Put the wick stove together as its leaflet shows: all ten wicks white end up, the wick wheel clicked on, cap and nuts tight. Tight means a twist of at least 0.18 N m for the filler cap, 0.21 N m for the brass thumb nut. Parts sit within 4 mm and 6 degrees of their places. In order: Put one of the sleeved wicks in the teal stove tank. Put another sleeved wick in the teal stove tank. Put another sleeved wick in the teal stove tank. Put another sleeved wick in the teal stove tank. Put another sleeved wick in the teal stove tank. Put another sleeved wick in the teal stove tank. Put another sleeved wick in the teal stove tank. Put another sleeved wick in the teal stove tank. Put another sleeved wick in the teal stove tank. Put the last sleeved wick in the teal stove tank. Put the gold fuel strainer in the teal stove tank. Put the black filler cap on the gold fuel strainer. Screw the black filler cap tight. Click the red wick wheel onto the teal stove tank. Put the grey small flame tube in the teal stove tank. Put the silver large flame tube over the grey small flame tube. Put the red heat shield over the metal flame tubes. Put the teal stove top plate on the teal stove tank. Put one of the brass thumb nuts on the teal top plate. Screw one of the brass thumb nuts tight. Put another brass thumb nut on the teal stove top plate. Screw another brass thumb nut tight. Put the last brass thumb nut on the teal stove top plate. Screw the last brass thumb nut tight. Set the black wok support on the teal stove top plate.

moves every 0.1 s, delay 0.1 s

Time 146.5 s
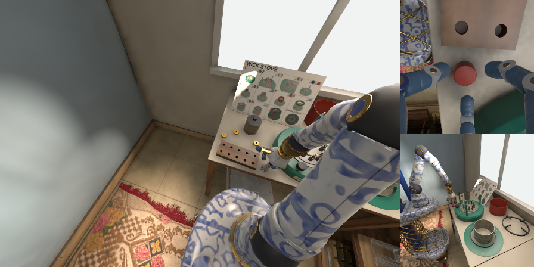C554 R580669325492599510575499566046t500469646i527515647m473516647e565538285

R501503500
R502505500
R502510500
R502515500
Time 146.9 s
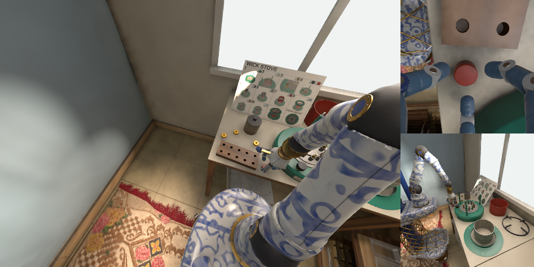C554 R581671325492599510575499566046t500469646i527515647m473516647e567539286

R501514501
R500510501
hold
R500503501
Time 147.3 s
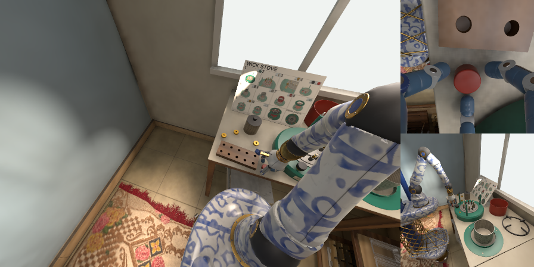C554 R581675324492599510575499566046t500469646i527515647m473516647e569541289

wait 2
Rt500502500i497499500m502499500
R500502501t500504500i496498500m504498500
Rt500504500i496498500
R500502502t500504500i496498500m504498500
R500502502t500504500i496498500m504497500
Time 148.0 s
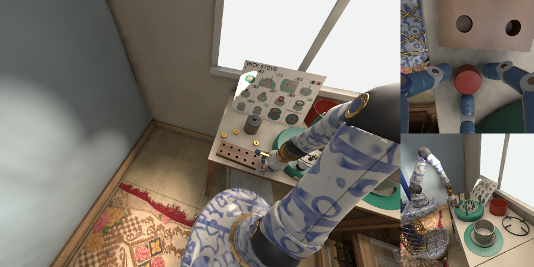C554 R581675324493599510575499566038t500473646i524514647m476514646e569542289

Rt500504500i496498500m504498500
Rt500504500i496497500m504498500
Rt500504500i496497500m504498500
Rt500499500i500499500m504498500
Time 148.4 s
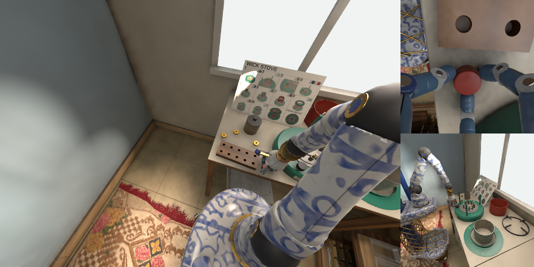C554 R581675325492599510575499566030t500477646i520512647m480512646e569542289

Rt500503499i495497498m504497499
Rt500512495i485491492m513492493
R500501501t500520491i476487486m521488487
R500495501t500515493i480489489m518490490
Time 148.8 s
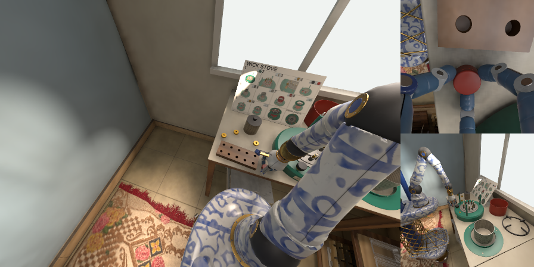C554 R581675325492599510575499566027t500478646i519511647m482510647e569542289

R500487501i481489490
R503479499
R507472495500500500500
R514469488t500514494i480488489m519490490
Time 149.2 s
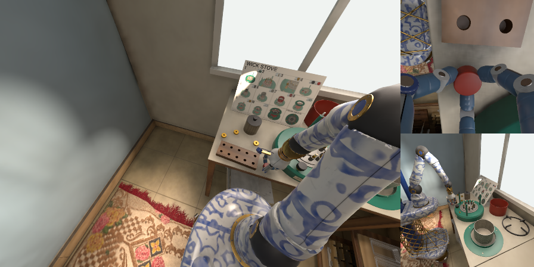C554 R582667324493599511575499566025t500479646i518511646m483510646e564537281

R522470481t500516492i478486486m521489487
R529476476t500518491i475485485m524488485
R534483474t500519490i474484483m525487484
R538486477i474484484
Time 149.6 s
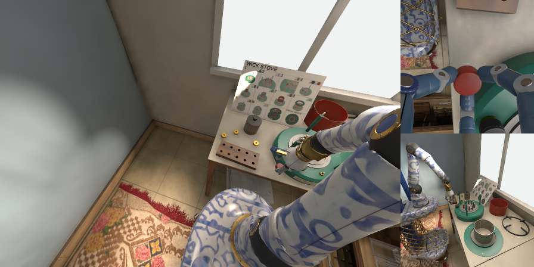C554 R591655316493599511575498566025t500480646i518511646m483510646e562533272

R541487481i475485484m524487485
R543488488
R545488495
R546488503
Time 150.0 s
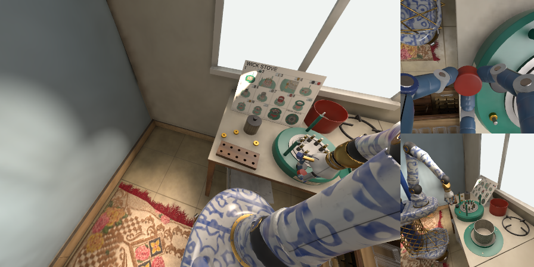C554 R611648307492599511575499566024t500480645i518510646m484510645e567534270

R545490509
R541496511
R537504511
R525513508
